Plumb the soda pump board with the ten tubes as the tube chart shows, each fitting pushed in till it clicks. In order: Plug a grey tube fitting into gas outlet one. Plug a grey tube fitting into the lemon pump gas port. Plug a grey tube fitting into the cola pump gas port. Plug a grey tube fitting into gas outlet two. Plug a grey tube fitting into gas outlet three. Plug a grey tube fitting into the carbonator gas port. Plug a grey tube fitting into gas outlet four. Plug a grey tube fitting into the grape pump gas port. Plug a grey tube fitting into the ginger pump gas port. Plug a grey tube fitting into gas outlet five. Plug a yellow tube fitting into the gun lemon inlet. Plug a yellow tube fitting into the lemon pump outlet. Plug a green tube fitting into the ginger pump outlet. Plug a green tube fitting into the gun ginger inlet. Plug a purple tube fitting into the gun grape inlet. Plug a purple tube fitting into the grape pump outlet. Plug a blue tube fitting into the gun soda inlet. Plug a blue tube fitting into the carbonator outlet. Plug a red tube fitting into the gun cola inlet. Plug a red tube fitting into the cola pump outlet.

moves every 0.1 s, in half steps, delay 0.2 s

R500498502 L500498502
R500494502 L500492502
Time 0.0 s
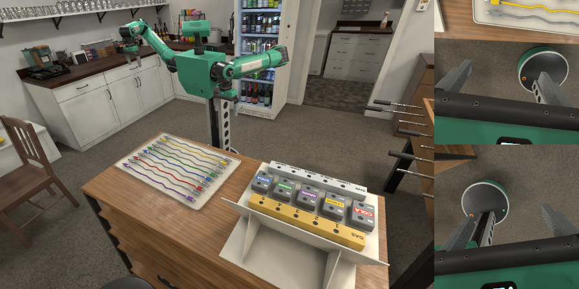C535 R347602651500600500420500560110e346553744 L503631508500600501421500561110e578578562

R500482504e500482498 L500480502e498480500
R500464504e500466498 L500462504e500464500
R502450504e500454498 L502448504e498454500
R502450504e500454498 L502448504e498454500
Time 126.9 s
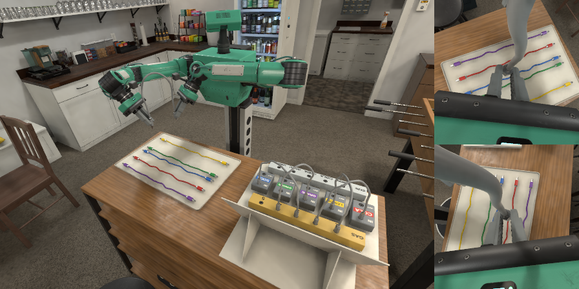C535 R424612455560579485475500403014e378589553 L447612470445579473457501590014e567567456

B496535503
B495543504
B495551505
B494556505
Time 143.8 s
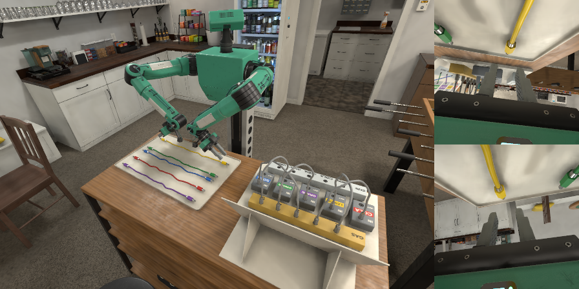C535 R403681541434562544444500417030e378592561 L498681478565562456555500583030e523589462

hold
hold
hold
hold
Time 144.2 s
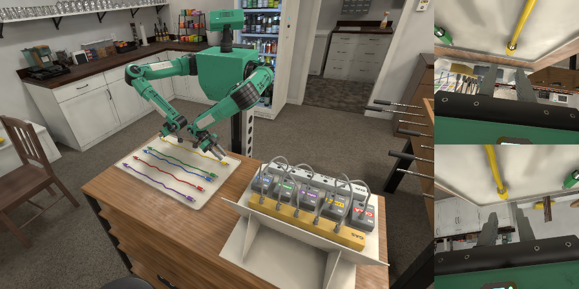C535 R403681541435562544444500417030e378592561 L498681478565562456556500583030e523589462

R502498500 L502500500
hold
R502500500
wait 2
R500508504 L504508502500502498500
R500518504500500500497 L506516502500502498497
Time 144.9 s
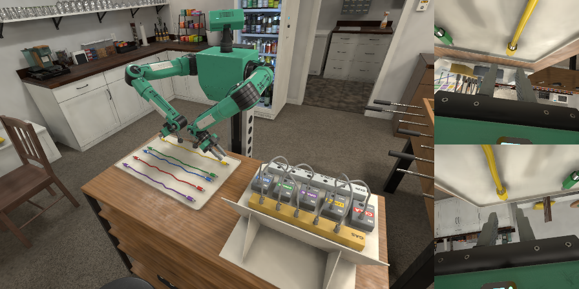C535 R403682541435562544444500417030e378592561 L498681478565562456556500583030e523589462

R502528504 L504526502
R502532502 L504530500
R500530502 L504528500
R500524502500498500500 L502522502
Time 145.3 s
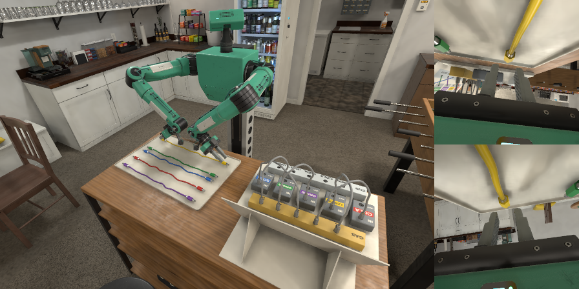C535 R403687542435562544444500417027e378596560 L499686478566561456556500583027e522593462

R502516502 L500514502
R502510502 L502510502
L502504502
hold
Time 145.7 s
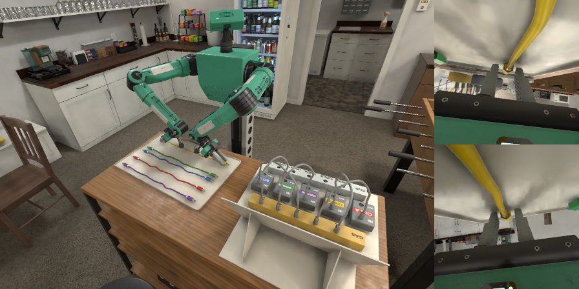C535 R403691542434562544445500417027e379599559 L499690478566561456556500583027e521596462

hold
R500502502500500500473 L500498500500500500473
hold
hold
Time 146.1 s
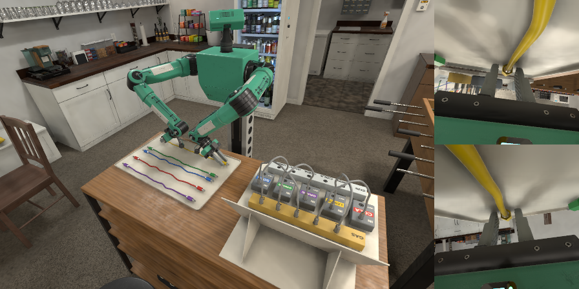C535 R403691541434561544445500416021e379599559 L499691478565561456556500583025e521596462

hold
hold
hold
R498480490496502494500 L504476510504494506500
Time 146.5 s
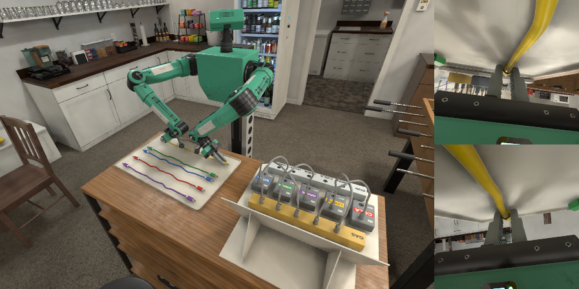C535 R403691541434561544445500416014e379599558 L499691478565561456556500583014e521596462

R494458476492502488500 L506452518506486512500
R494438458488504484500e478446528 L510436524510478518500
R494432448486504482500e484444526 L512434526510474520500
R496432438486504480500 L512436524510472522500e570456488
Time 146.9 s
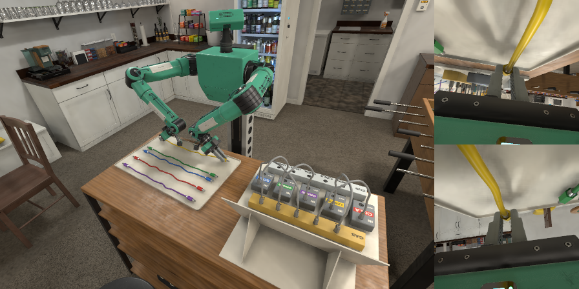C535 R402684536439568541444500417014e376593562 L500683480564568464549500587014e529590460

R496438436486502478500 L512440522510470524500
R496442434484502478500 L508442520510470524500
R498446436484502480500 L506448518508472524500
R502448434484502480500 L504450518506472524500
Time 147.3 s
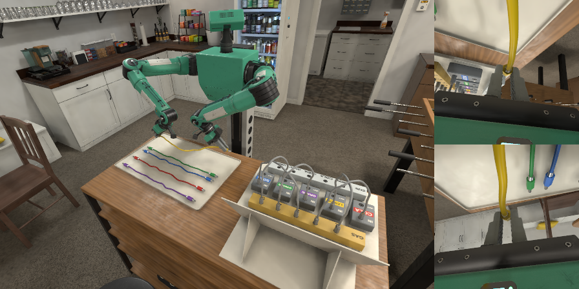C535 R400670523452580535442500419014e374584568 L502670485557580483529500596014e545582458

R502450434484504480500 L504450518504472526500
R504452434484504478500 L502452516504472526500
R508452436484502480500 L496454516502472526500e560480506
R514454436484502480500 L490454516500472524500
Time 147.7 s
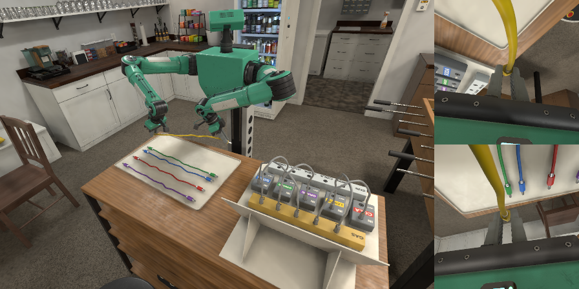C535 R401660508465590526440500420014e373581570 L503659488543590496509500600014e561578458

R520456436484502480500 L486454514500472524500
R522458438484504480500 L482458512498472526500
R526458440484504480500e512496486 L478458512496470526500
R530458442484502480500e514496484 L476458510496472524500
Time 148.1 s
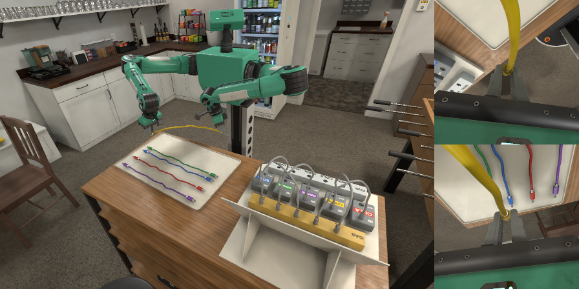C535 R404650494480597516438500421014e374580568 L500650491526597503488500599014e571574459

R534458444482502480500e512502484 L472458508494472524500
R536460448482502480500e510504486 L470460506492472526500
R538460450484502480500e512504484 L466460504492472524500
R540460454484504480500e512504484 L464460500490472524500
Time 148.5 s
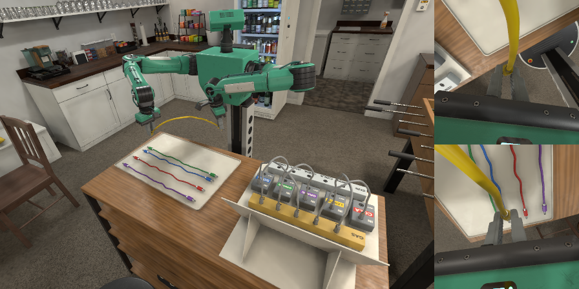C535 R411642481494600504437500423014e377579565 L494642492507600502467500595014e577571461

R540462456482504480500e510506486 L464460496488472524500
R542462460482502480500e508504490 L462460494486472522500
R544460464482502480500 L460460492486472522500
R544460466482504480500 L458462488486472522500
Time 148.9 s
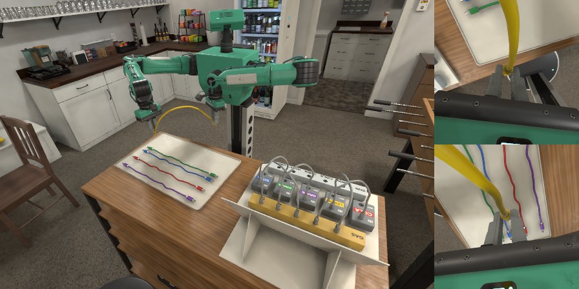C535 R419634471509599492435500424014e379579562 L487634491490599494448500586014e579568463

R544464470482504480500 L460464484484472520500
R544462472482502480500 L460462480482472518500
R544462476482502480500 L458460478482472518500e472468508
R544462482484504480500 L458462474480472518500
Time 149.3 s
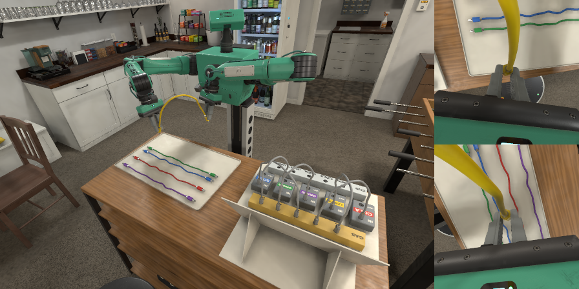C535 R429626464522595479433500425014e379581561 L478626487478596480431500573014e575563464

R546464486482504480500 L460462472478472516500
R546464488482502482500e496506504 L462464468478472516500
R542464490482502482500 L464464464478472514500
R538466494484502482500 L468468466480474512500
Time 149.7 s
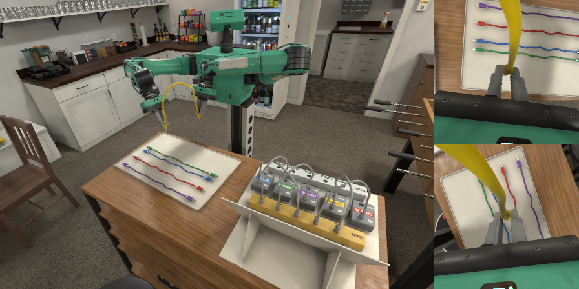C535 R438619460535588467432500427014e379582561 L469619481473588461418500557014e569556466

R532472496486502484500 L472470470482478510500
R524478498488502488500 L480476476486484506500
R518484502492502492500 L488484482490490504500
L494492492494494502500
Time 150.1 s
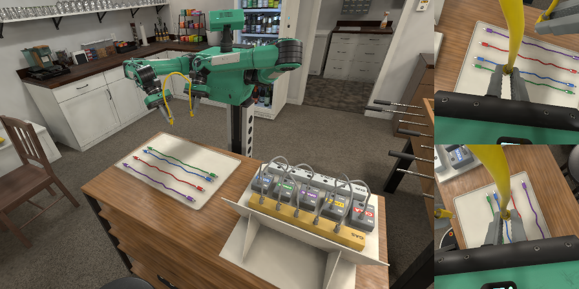C535 R445613458543580458430500428014e377584563 L463613474474580447410500543014e561552467

hold
hold
hold
hold
hold
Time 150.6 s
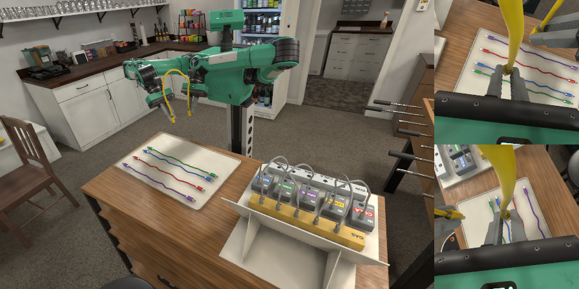C535 R446612458544578457430500429014e377584563 L462612473475579444409500540014e560551468

L500498504
hold
L500498504
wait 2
B500501500
B498506500
R502498504 B497513501
L506498502 B495520501
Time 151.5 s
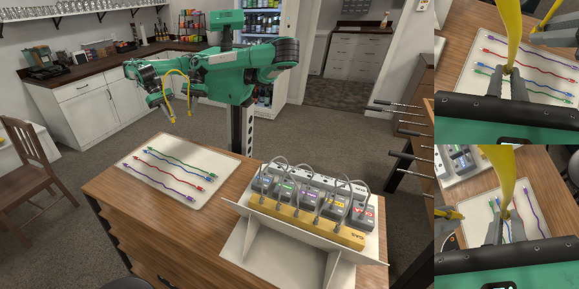C535 R446612458545578457430500428014e378584563 L462612473475579444409500540014e561551467

B493527502
B491534502
B490540502
B489545502
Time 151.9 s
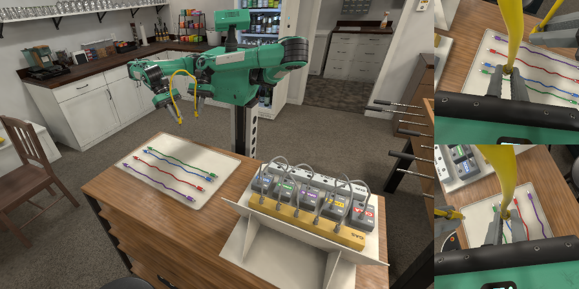C535 R458612454545578457431500428014e389584558 L474612469475579444408500540014e572551464

B488550503
B486555503
B485559503
B484563503
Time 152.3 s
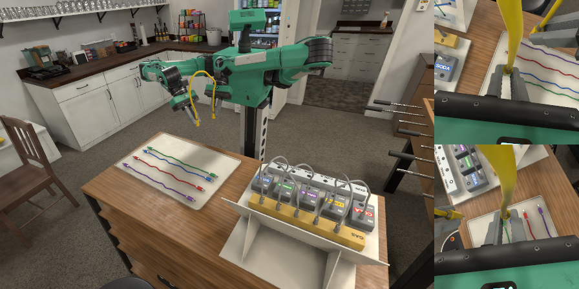C535 R479612447545578457431500428014e409584550 L495612461476579443408500539014e593551457

B483566504
B483569504
B482571504
B482572504
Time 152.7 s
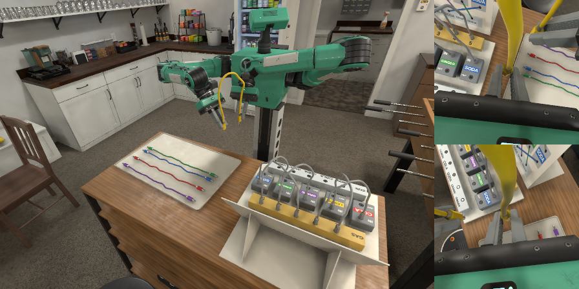C535 R508612437545578458432500427014e437584540 L524612451476579443408500538014e622551448

B482572504
B482572504
B482570504
B482569504
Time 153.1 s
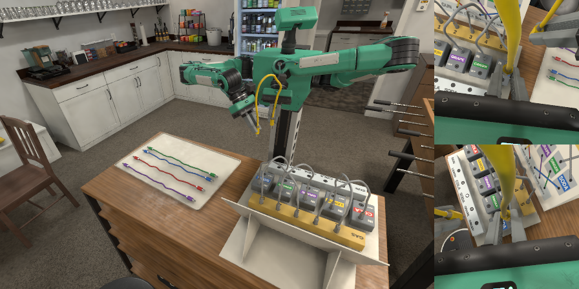C535 R540612426546578458433500426014e467584528 L556612441477579443407500537014e654551439

B483567504
B484564504
B485560503
B486556503
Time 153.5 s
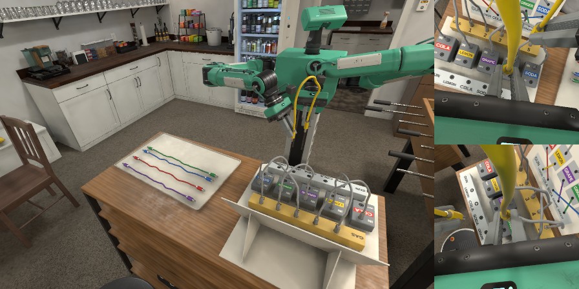C535 R570612417546578459433500425014e496584518 L586612431477579443407500536014e683551431

B487551503
B488546503
B490540502
B492534502
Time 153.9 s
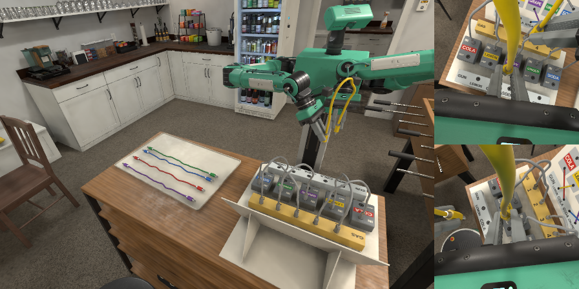C535 R594612409547579459434500425014e518584510 L609612424478579443406500535014e706551425

B493528502
B494522501
B496515500
B498507500
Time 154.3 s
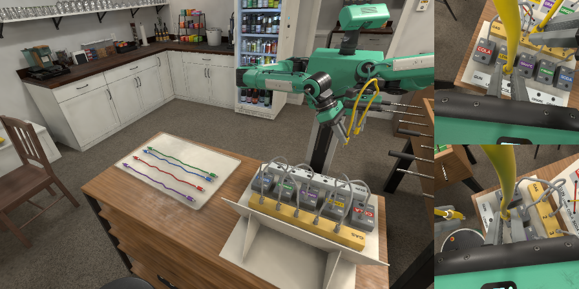C535 R607612405547579459434500424014e531585506 L622612420478579443406500535014e719551421

hold
hold
hold
hold
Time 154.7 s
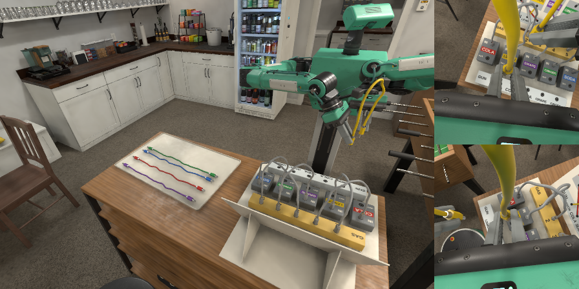C535 R608612405547578459434500424014e533585505 L623612420478579442406500535014e721551421

hold
hold
hold
hold
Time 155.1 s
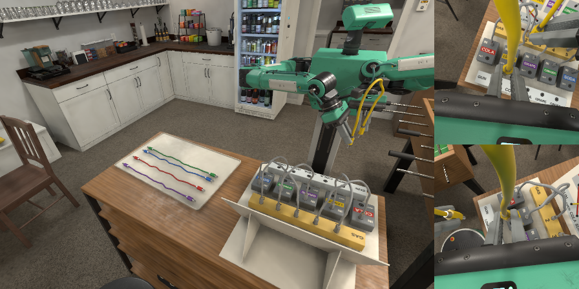C535 R608612405547578459435500424014e533584505 L623612420478579442406500535014e721551421

hold
hold
R504522502 L504522504
R508548502 L504548504
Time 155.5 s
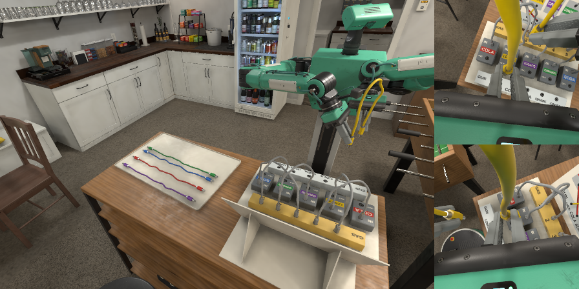C535 R608612405547578459434500424014e533584505 L623612420478579442406500535014e721551421

R508572502500498500500 L504572502
R508586502e500544494 L504586500e478538482
R508594502500498500500e498544498 L506594502500498500500
R508592504 L506594504
